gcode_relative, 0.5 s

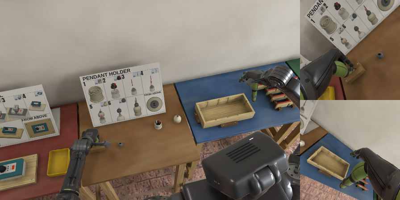R 473 -296 290, 0 0 -100, 100 0 0, 96, tips 15 -12 123, 21 106 124, 4 106 125, -13 107 122, -28 104 102. L 501 440 63, 7 -1 -100, -98 17 -7, 0, tips 15 -38 124, 17 -52 126, 6 -44 73, -10 -40 65, -21 -39 59. Base. Camera -99 252 1137, 59 -10 -80, -22 -97 -4

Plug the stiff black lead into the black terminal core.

T2 G91 G1 X0.1 Y-0.1 Z17.2
T2 M100 (middle) 0.0 -0.1 -2.7
T2 M100 (ring) 0.0 -0.5 -2.3
T2 M100 (little) -0.2 -1.0 -2.4
